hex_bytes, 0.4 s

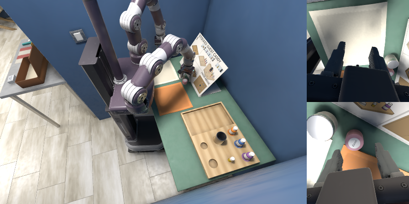R 196 900 803, 1 100 0, 80 -1 -60, 65. L 6 788 1013, 0 100 1, 100 0 -4, 48. Base. Camera 973, -6 84 54, 100 7 0

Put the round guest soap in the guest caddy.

83F7A78797F87FD7C14EB8017F282A8007FE7847CF800800800
